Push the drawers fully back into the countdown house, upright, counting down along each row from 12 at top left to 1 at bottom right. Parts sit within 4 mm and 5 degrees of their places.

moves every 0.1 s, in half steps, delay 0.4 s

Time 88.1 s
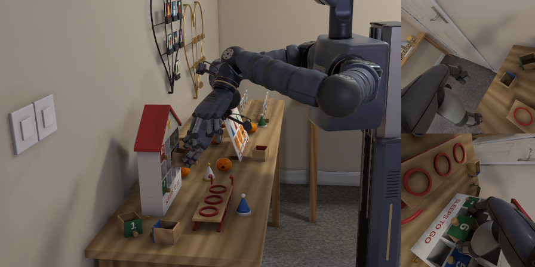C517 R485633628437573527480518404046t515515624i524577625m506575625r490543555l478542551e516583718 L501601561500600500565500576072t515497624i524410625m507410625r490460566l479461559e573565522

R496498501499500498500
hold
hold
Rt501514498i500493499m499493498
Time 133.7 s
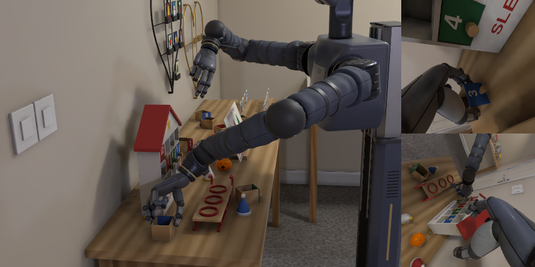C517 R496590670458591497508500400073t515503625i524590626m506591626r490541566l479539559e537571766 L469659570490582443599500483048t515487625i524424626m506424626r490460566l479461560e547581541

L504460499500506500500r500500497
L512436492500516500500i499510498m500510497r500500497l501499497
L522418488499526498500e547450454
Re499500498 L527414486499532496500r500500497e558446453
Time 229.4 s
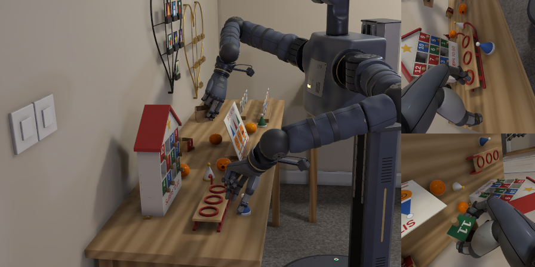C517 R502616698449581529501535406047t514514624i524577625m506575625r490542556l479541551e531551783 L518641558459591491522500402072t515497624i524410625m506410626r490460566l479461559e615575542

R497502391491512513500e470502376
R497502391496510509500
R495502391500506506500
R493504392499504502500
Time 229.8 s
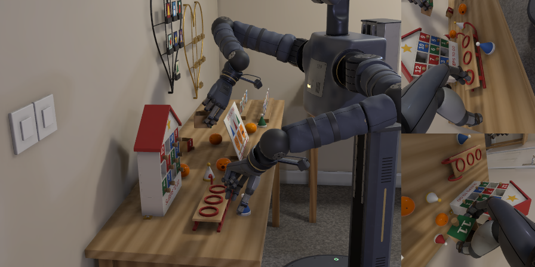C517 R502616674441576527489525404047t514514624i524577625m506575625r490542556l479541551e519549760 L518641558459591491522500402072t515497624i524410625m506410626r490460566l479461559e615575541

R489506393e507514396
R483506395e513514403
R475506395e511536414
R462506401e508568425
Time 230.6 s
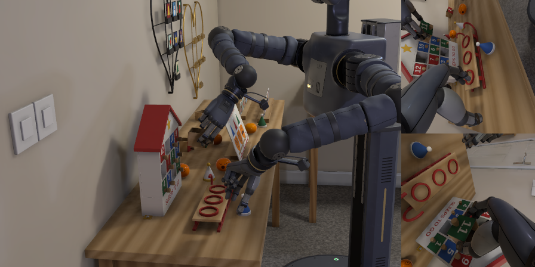C517 R498617626438573530479521404047t514514624i524577625m506575625r490542556l479541551e516555711 L518641558459591491522500402072t515497624i524410626m506410626r490460566l479461559e615575541

R488500501e499508502
hold
hold
R494502502499498504500
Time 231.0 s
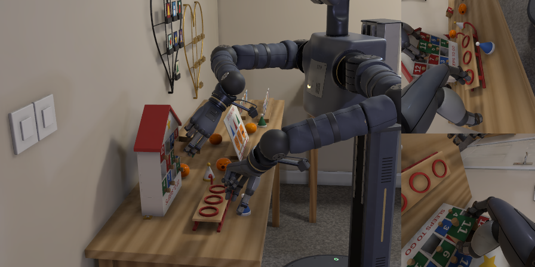C517 R487619613438573530479521405047t514514624i524577625m506575625r490542556l479541551e518570702 L518642558459591491522500402072t515497624i524410626m506410626r490460566l479461559e615575541

R487502504498496507500e495514512
R481506505
R479508506498500499500
R479500506497500490500
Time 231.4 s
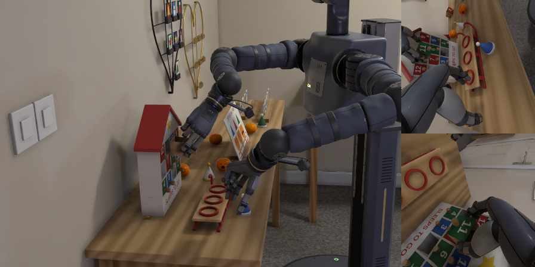C517 R486619613438573529479521404047t514514624i524577625m506575625r490542556l479541551e518571702 L518641558459591491522500402072t515497624i524410626m506410626r490460566l479461559e615574541

R480492503498500484500
R482490503496500487500t502519497i499492499r500501500l500501500
R485492504497500488500
R488494503
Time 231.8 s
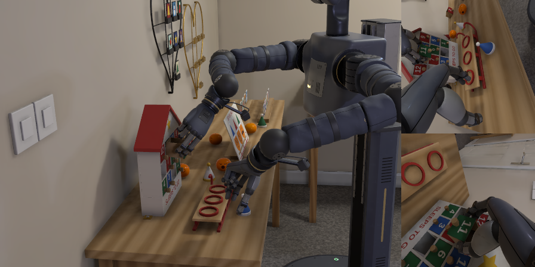C517 R483620614435571527481519404047t514514624i524577625m506575625r490542556l479541551e517573704 L518641558459591491522500402072t515497624i524410626m506410626r490460566l479461559e615574541

hold
hold
hold
R501500502t501509499i500496500m500495499
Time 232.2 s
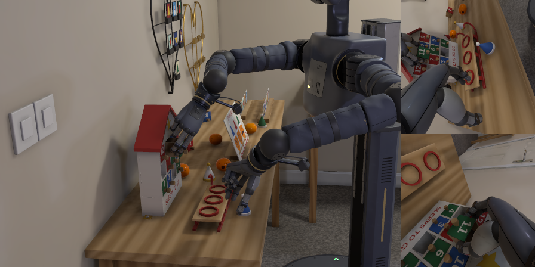C517 R478619615443578525482519403047t515514624i523577625m506575625r490542556l478542551e516574705 L518641558459591491522500402072t515497624i524410626m506410626r490460566l479461559e615574541

R499502502t499500500i500499500m500499500
Rt500498500i500501500m500501500
R500500500t500497500i500503500m500503500
R504498499t500497500i500504500m500504500
R510498499t500493500i500508500m500510500r500499502l500499501
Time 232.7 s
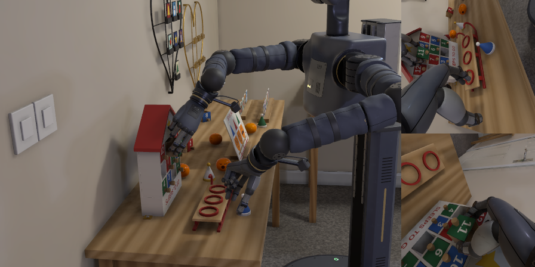C517 R478619615444579525483519403047t515514624i523577625m506575625r490543556l478542551e516574705 L518641558459591491522500402072t515497624i524410625m506410626r490460566l479461559e615574541

R528500496501500504500t500492500i500510500m500513500r500499504l500500503
R543500496502500508500r500499503l500499503
R547496504503500510500r500499506l501498506
R540494518503500510500r500499505
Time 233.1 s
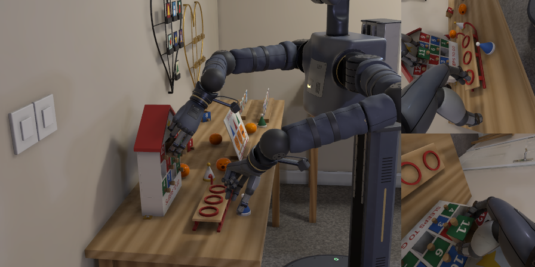C517 R478619615444579525483519403053t515511624i524580626m506578626r490543556l478542551e516574705 L518641558459591491522500402072t515497624i524410625m506410626r490460566l479461559e615574541

R524496533501500510500r500499505l500500503
R505498540501502510500r500500502l500500502
R485498535502502508500r500500502e492490529
R467498524e494492522
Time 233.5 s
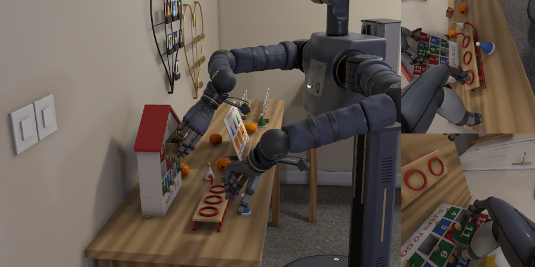C517 R485619615440576526482519404071t515503625i524590626m506590626r490541560l478540555e516573705 L518641558459591491522500402072t515497624i524410625m506410626r490460566l479461559e615574541

R454498515e496494516
R449498512l501500501
R459498509501500502500
R476498504
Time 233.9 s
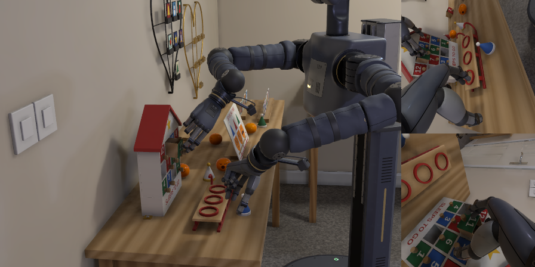C517 R487618622435571527480518404072t515503624i524590626m506591626r490541565l478540559e514572711 L518641558459591491522500402072t515497624i524410626m506410626r490460566l479461559e615574541

R492500502
hold
R494502502m499500500
hold
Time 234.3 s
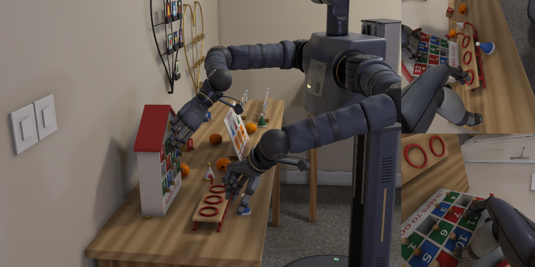C517 R478617625435571528479519404073t515503624i524590626m506591626r490541566l479539559e514571714 L518641558459591491522500402072t515497624i524410625m506410626r490460566l479461559e615574541

R499500502
R518500499
R542500501
R552502531
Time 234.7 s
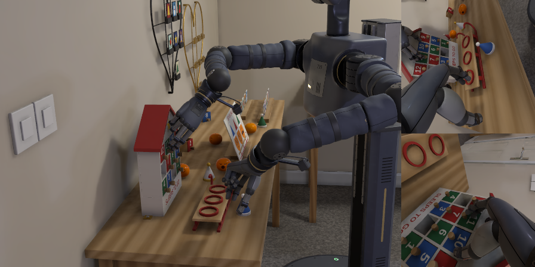C517 R477617624434570527480519404072t515503624i524590626m507590625r490541566l479539560e514571714 L519641558459591491522500402072t515497624i524410625m506410626r490460566l479461559e615574541

R549504572500500500500
R536506600
R526508609e492498598
R520510611e499496600
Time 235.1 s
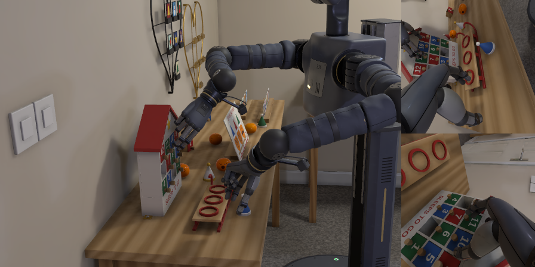C517 R482617625434570527480519404072t515503624i524590626m506590625r490541566l479539560e514571714 L518641558459591491522500402072t515497624i524410626m506410626r490460566l479461559e615574541

R520508611e506500604
R520508611501504498500e513502606
R518508611499506496500e521500606
R515508612500510494500
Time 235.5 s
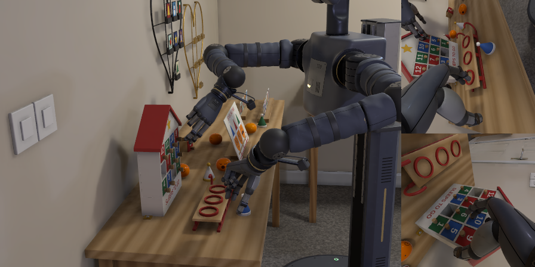C517 R490618646434570527480518404072t515503624i524590626m506590625r490541566l479539560e511571732 L518641558459591491522500402072t515497624i524410625m506410626r490460566l479461559e615574541

R512508611502512491500
R512508611501514489500
R512508609503514487500
R512508609504512484500e560492596
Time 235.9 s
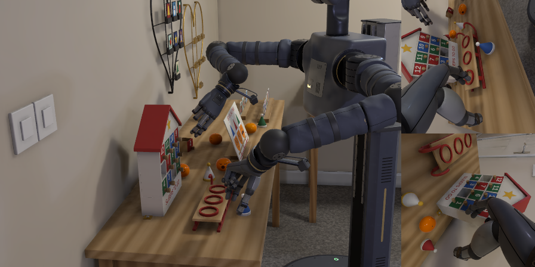C517 R494620670436571528478518404072t515503624i524590626m506590625r490541566l479539560e514571755 L518641558459591491522500402072t515497624i524410625m506410626r490460566l479461559e615574541

R512508609504512484500e569490591
R509508607502512485500e576496587
R507510608502512485500
R508508610502512485500
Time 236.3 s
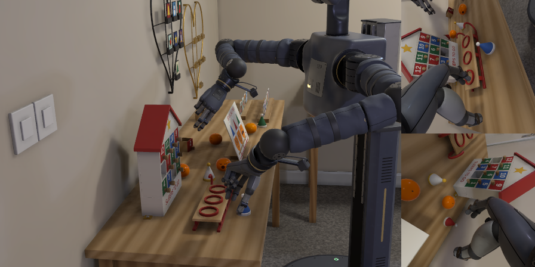C517 R496622691444575534471520407072t515503624i524590626m506590625r490541566l479539560e523572777 L518641558459591491522500402072t515497624i524410626m506410626r490460566l479461559e615574541

R508510610503512487500
R505510609503512489500
R505512609501512489500
R505512609500512492500
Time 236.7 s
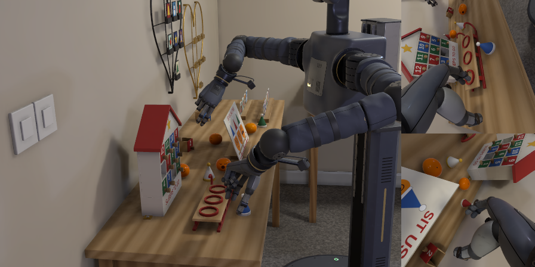C517 R499625719457581540465526410072t515503624i524590626m506590625r490541566l479539560e540571797 L518641558459591491522500402072t515497624i524410625m506410626r490460566l479461559e615574542

R504512611499512496500
R504512611499512498500e598508525
R504514611498512501500e592510516
R503514609497512503500e588508509
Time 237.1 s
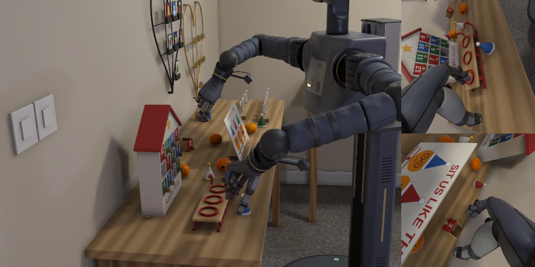C517 R501627740467584544460530413072t515503624i524590626m506590625r490541566l479539560e561572810 L518641558459591491522500402072t515497624i524410626m506410626r490460566l479461559e615574541

R503514609497510505500e584506504
R501516610496510507500e573506501
R501516610494512510500e568504498
R502518612495512512500e561504496
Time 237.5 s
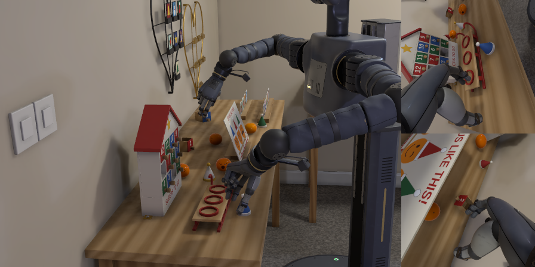C517 R502630767473585545452529417072t515503624i524590626m506590625r490541566l479539560e583573816 L518641558459591491522500402072t515497624i524410625m506410626r490460566l479461559e615575541

R501518610495512514500e552508494
R499518610494512516500
R498520611494512516500
R498522611494512516500
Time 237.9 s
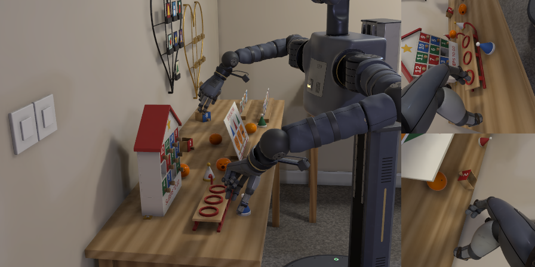C517 R502634791471585544444522420072t515503624i524590626m506590625r490541566l479539560e599575816 L518641558459591491522500402072t515497624i524410626m506410626r490460566l479461559e615574541

R497522609494514516500e513526496
R495522607496514516500e503534497
R493524608495514512500e489540497
R491528608496512507500
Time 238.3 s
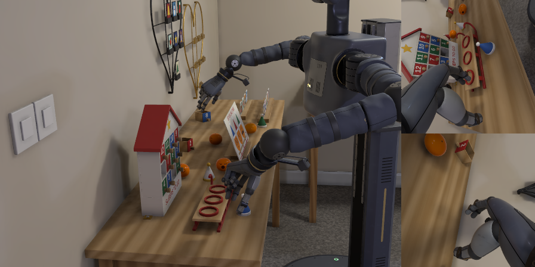C517 R502638815466584543435512425072t515503624i524590626m506590625r490541566l479539560e609576815 L518641558459591491522500402072t515497624i524410625m506410626r490460566l479461559e615574541

R489532601497508505500
R491530579501504502500
R494524554
R497512526
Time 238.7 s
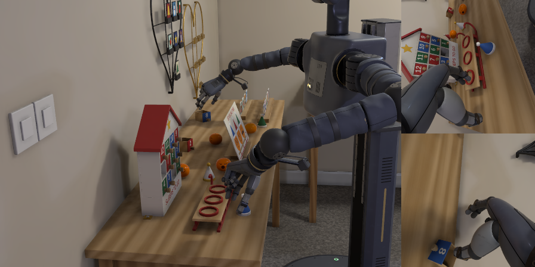C517 R501642836462582543427502432072t515503624i524590626m506590625r490541566l479539560e609583814 L518641558459591491522500402072t515497624i524410625m506410626r490460566l479461559e615574541

hold
R500500500
hold
R500502500t500504500i500497500m500496500
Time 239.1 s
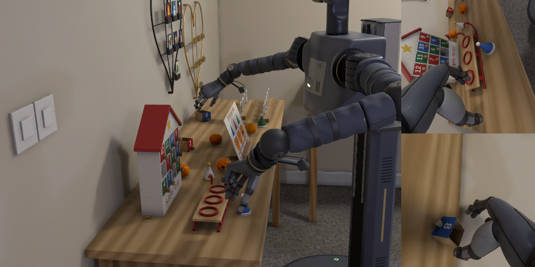C517 R499649855462582543425500434072t515503624i524590626m506590625r490541566l479539560e600589815 L518641558459591491522500402072t515497624i524410626m506410626r490460566l479461559e615574541

R502516499t500505500i500496500m500495500
R502532499i500496500m500495500
R502540499t500504500i500496500m500495500
R500538500t500504500i500496500m500495500
R500530500t500504500i500496500m500495500
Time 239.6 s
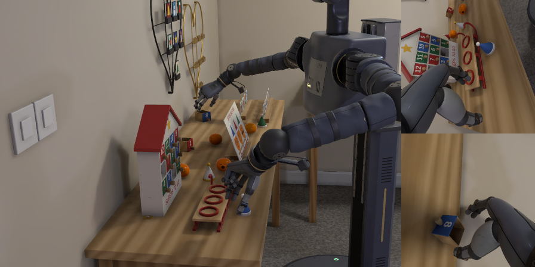C517 R498649855462582543425500434071t515503624i524590626m506590626r490541566l479539560e599589815 L518641558459591491522500402072t515497624i524410626m506410626r490460566l479461559e615574541

R500518500t500504500i500496500m500495500
R502508499t500504500i500495500m500495500
Rt500504500i500495500m500495500
R500500500t500504500i500495500m500494500
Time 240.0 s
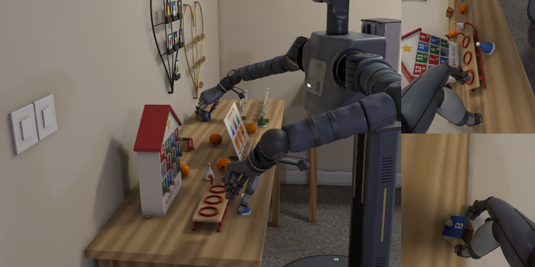C517 R499657855462582544425500434060t515509624i524584626m506583626r490541566l479539560e598592814 L518641558459591491522500402072t515497624i524410626m506410626r490460566l479461559e615574541

Rt500499500i500495500m500499500
Rt500499500i500495500
Rt500501500i500499500m500498500
Rt501509499i500498499m500495498r500500499l500500499
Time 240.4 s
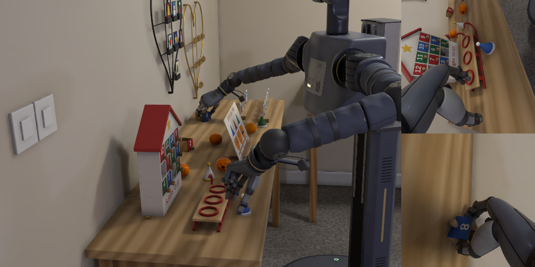C517 R499660855462582544425500434051t515513624i524580626m506578626r490541566l479539560e597594814 L518641558459591491522500402072t515497624i524410626m506410626r490460566l479461559e615574541

Rt501517498i499495499m500492498r500500497l500500497
R500496500t501520497i499492498m500491497
R499480496i499492499r500500497
R499460488500498500500i499491499m500490498r500500497l501501498
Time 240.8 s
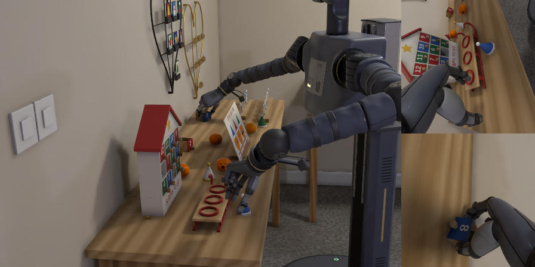C517 R499660855462582544425500434049t515512625i524575626m506576626r490541566l479539560e597594814 L518641558459591491522500402072t515497624i524410625m506410626r490460566l479461559e615574541

R500444463501494496500l501501498
R498436434502488493500r500500497l501501498
R497442414503486489500r500500497l500500498
R496456404504488484500
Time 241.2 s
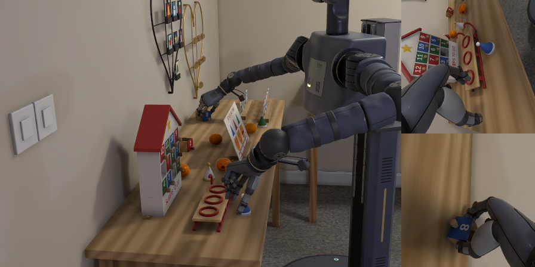C517 R499658855462582544425500434045t515514624i523575625m506575625r490540563l479539557e598593814 L518641558459591491522500402072t515497624i524410626m506410626r490460566l479461559e615574542

R496468397503488482500r500501497l500500498
R496476395503488481500
R497480393503490481500e480482503
R497484393503492481500r499501498l500501498e474490503
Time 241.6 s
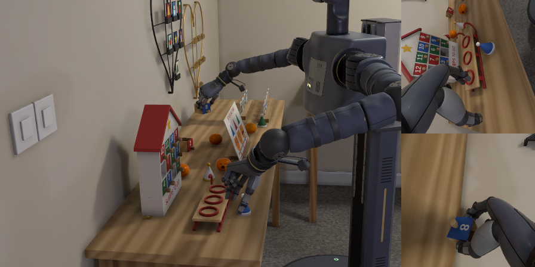C517 R498645842463583542430505429045t515514624i523575626m506575626r490540560l479540554e603584815 L518641558459591491522500402072t515497624i524410626m506410626r490460566l479461559e615574542

R497486393503492482500
R498490395504492484500
R498490395505492486500
R499492392505492486500
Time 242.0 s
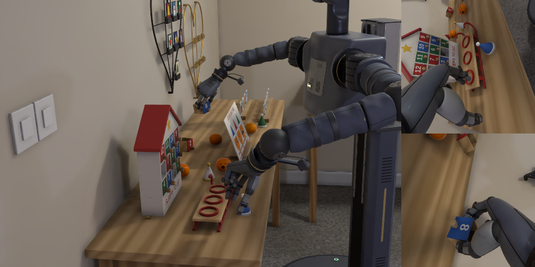C517 R498640819471586542438517424045t515514624i523575626m506575626r490541558l479540552e602577816 L518641558459591491522500402072t515497624i524410625m506410626r490460566l479461559e615574541

R499492390503492489500
R499494390501492489500
R499494392502492491500
R502496394502492493500
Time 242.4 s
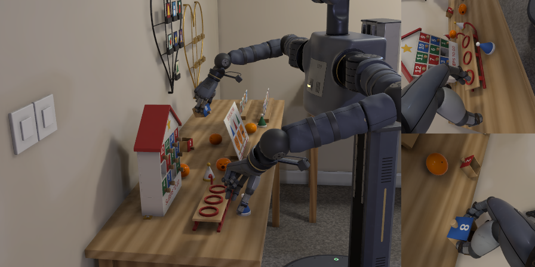C517 R498637796479587544445527421045t515514624i523575626m506575626r490542556l478541551e593574817 L518641558459591491522500402072t515497624i524410625m506410626r490460566l479461559e615574541

R502494394501494496500
R501494392499494496500
R501496392499492498500
R502498394500492500500e413494464 Le499500498
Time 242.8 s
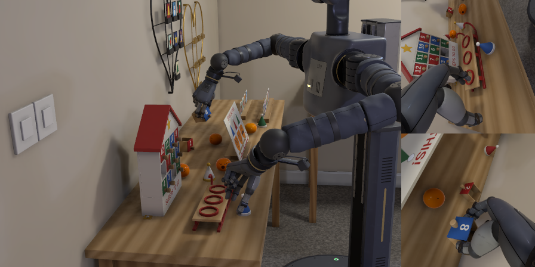C517 R498636772483588545452533418045t515514624i523575626m506575626r490542556l478541551e579573815 L518641558459591491522500402072t515497624i524410625m506410626r490460566l479461559e615574541

R502498394501494502500e415492455
R501494392499494504500e413494449
R504496393497492505500e417496442
R504496393496492507500
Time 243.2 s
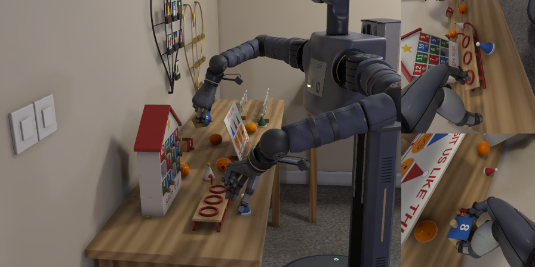C517 R498635748483588545458535416045t515514624i523575626m506575626r490542556l478541551e562573810 L518641558459591491522500402072t515497624i524410626m506410626r490460566l479461559e615574541

R504498393496492507500
R502498394496492509500
R502498394496494509500
R504498393495494512500e439502413
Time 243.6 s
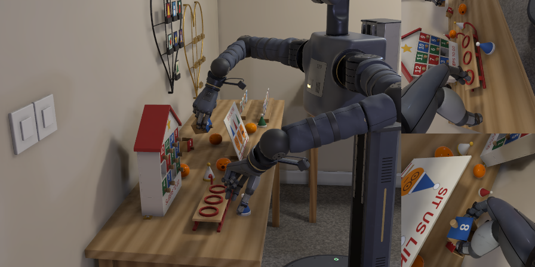C517 R498634725479588544461534414045t515514624i523575626m506575626r490542556l478541551e543572799 L518641558459591491522500402072t515497624i524410626m506410626r490460566l479461559e615574541

R504496393493492512500e447500413
R502496396494492514500
R502498396494492514500
R502498394492492515500
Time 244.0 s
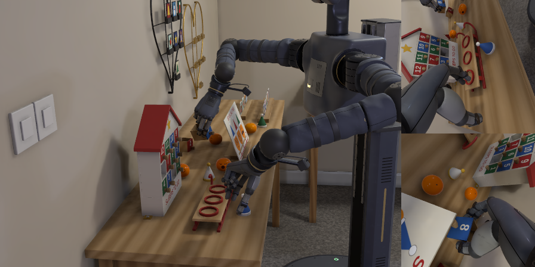C517 R499634704472587541464530412045t515514624i523575626m506575626r490542556l478541551e527573782 L518641558459591491522500402072t515497624i524410625m506410626r490460566l479461559e615574541

R502498396492492515500e474512407
R502498396492492517500e480506406
R500498394490492517500
R500498394490492515500
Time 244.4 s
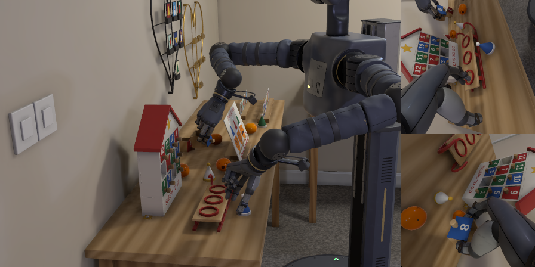C517 R499633677461585535466522408045t515514624i523575626m506575626r490542556l478541551e516574762 L518641558459591491522500402072t515497624i524410625m506410626r490460566l479461559e615575541

R498500395492492515500
R496500395492490515500e504508410
R494498396492490515500
R490496397493490512500
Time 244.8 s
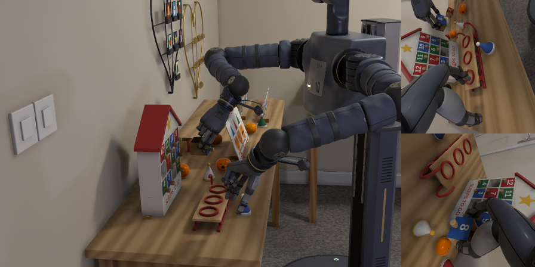C517 R499633654449582527470512406045t515514624i523575626m506575626r490542556l478541551e512577741 L518641558459591491522500402072t515497624i524410625m506410626r490460566l479461559e615574541

R486498396494490510500
R478498398496490507500e525534425
R466498401497492503500e531550431
R453498413e533532431
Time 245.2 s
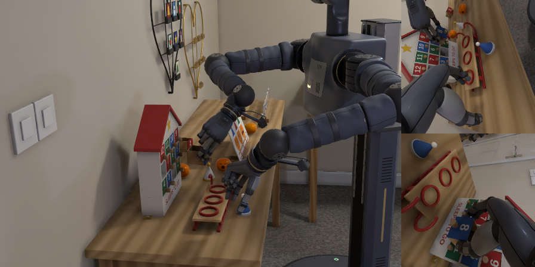C517 R498632633440578520474505403045t515514624i523575626m506575626r490542556l478541551e512579721 L518642558459591491522500402072t515497624i524410625m506410626r490460566l479461559e615575541

R448498446e523510448
R450498477
R468500496
R488500501t499519497i500492498r500501500
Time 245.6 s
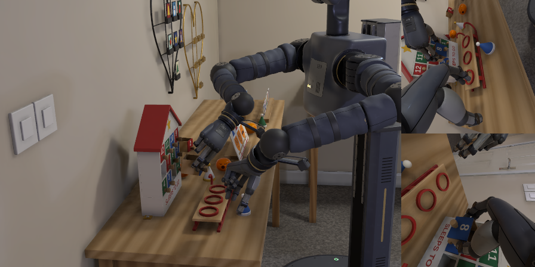C517 R493632607435575513481500402045t515514624i523575626m506575626r490542556l478541551e518586704 L518641558459591491522500402072t515497624i524410626m506410626r490460566l479461559e615574541

hold
hold
R494500502502498506500
R488502501502498508500t502518497
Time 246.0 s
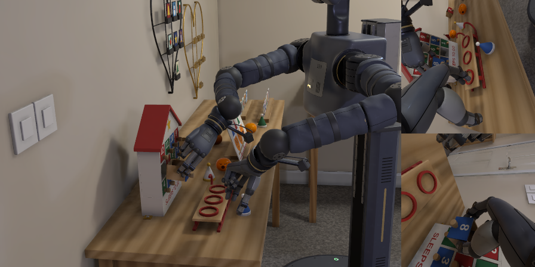C517 R484632599435575512481500402045t515514624i523575626m506575626r490542556l478541551e521587697 L518641558459591491522500402072t515497624i524410626m506410626r490460566l479461559e615574541

R482506503
R478508504499500498500
R475500507498500492500
R474492505496500487500
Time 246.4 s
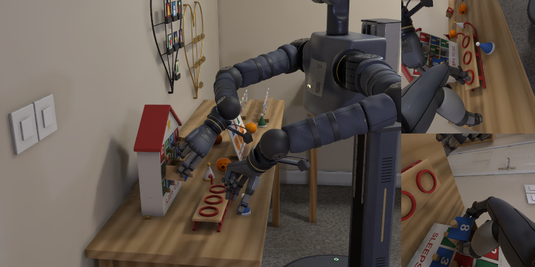C517 R483632599433573512482500402045t514514624i524574625m506575626r490543556l478541551e521587697 L518641558459591491522500402072t515497624i524410626m506410626r490460566l479461559e615574542

R472490506498500484500
R476492504499500488500
R487494504498500494500
R496498501
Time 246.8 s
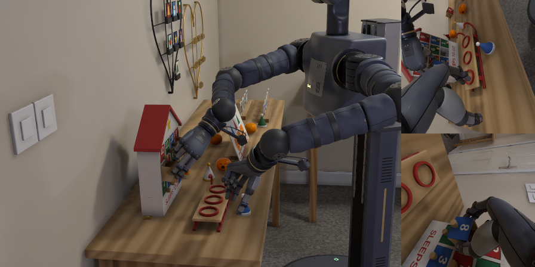C517 R478633600434574512482500402045t515514624i524574625m506575626r490543556l478541551e521588697 L518641558459591491522500402072t515497624i524410625m506410626r490460566l479461559e615574542

hold
hold
Rt501514499i500494500m499492498
R498500501t500505500i500498500m500497500
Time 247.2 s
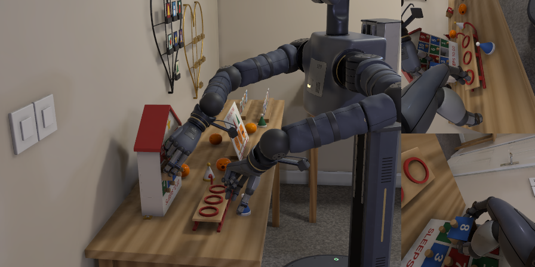C517 R474631601440580511482500402045t515514624i524574625m506575626r490543556l478541551e521586698 L518641558459591491522500402072t515497624i524410626m506410626r490460566l479461559e615574541

Rt500499500i500501500m500501500
R502500501t500498500i500502500m500502500
R506500500t500497500i500503500m500503500
R510498499t500496500i500504500m500504500
